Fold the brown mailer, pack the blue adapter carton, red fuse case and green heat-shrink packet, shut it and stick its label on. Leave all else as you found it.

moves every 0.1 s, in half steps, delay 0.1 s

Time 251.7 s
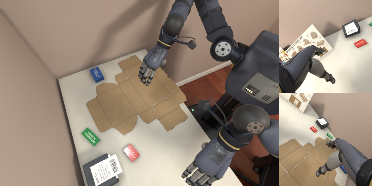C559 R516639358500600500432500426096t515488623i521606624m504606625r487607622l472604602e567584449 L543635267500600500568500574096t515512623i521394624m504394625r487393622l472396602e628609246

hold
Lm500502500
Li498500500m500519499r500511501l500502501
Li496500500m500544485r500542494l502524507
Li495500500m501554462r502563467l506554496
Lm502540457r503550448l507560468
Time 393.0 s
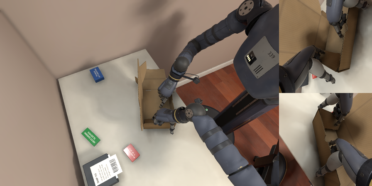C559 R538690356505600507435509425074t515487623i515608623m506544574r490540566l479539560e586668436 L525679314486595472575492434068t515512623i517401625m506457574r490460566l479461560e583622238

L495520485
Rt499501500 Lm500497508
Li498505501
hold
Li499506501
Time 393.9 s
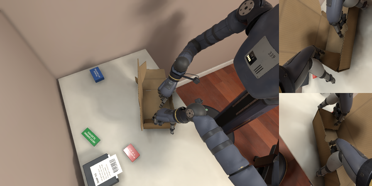C559 R538690356506600507435509425073t515488623i515608623m506544574r490540566l479539560e586668436 L525679314486595472576493435068t515512623i516401625m506457575r490460566l479461560e583622238

R501528504 L496516482490478501500m500498506
R501528510 L496514480490474501500i498507501
R503528514 L495512478490472501500
Rt499500500 L496510474488468502500i497506501m500499504
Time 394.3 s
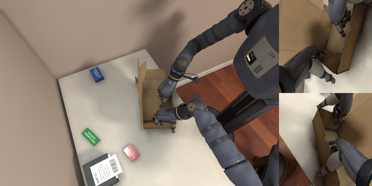C559 R538690357506600507435509425074t516488623i518611622m506544574r490540566l479539560e586668437 L525679313488593464585491448068t515512623i517402626m506456576r490460566l479461560e579624242

L497504472492470501500
Ri499479506 L494494470500482500500i495506500m500499503
L493496473504492501500i495506500
R504524505 L495512478m500501497
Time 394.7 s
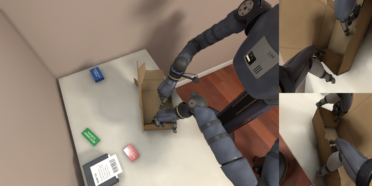C559 R537691357506600507435509424076t515488623i519613621m506544574r490540566l479539560e586668437 L526678311490592463590492456070t515512623i519399625m506455580r490460566l479461560e580624242

R503524503i498478506 L495528485i494508501m500501495
R503524501i497478506 L494532487i494509502e499506503
R503524501i497479506 L496534487i494510502m500501498
L497540486i495508501
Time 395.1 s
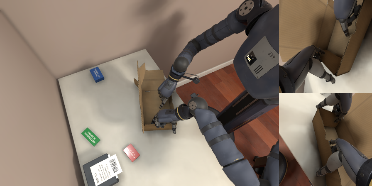C559 R538691356506600507435509424075t515488623i516612621m506544574r490540566l479539560e585668436 L525679311488592464590495456068t515512623i515403626m506456572r490460566l479461560e580625242

L499542485
Li497503500m500500502
L503538482i498500500
Li499499500m500500504
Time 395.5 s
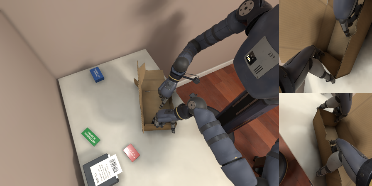C559 R538691356506600507435509424075t515488623i515612621m506544574r490540566l479539560e585668436 L525680312488592463590495457066t515512623i512407626m506455569r490460566l479461560e579626243

Ri499479506 Li500498499m500501506
Li501497499
Li501497499m500501507
Li501497500m499501508
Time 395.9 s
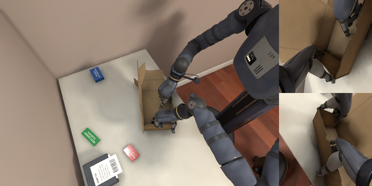C559 R538691356506600507436509424075t515488623i515612621m506544574r490540566l479539560e585668436 L525680312488592463590495457067t515512623i514404626m507455569r490460566l479461560e579626243

Lm499501508
Lm499501509
L503536482499496492500m500500510
Lm500500510
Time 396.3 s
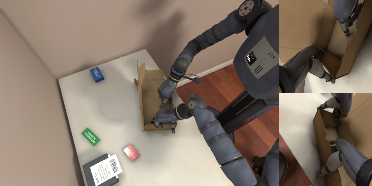C559 R538691356506600507436509424075t515488623i515612621m506544574r490540566l479539560e585668436 L525680312488592463590495458068t515512623i515402626m506457570r490460566l479461560e579626243

Li500500499m500500511
L503536482m499500512
Li500499500m499499512
Li500501500m499499512
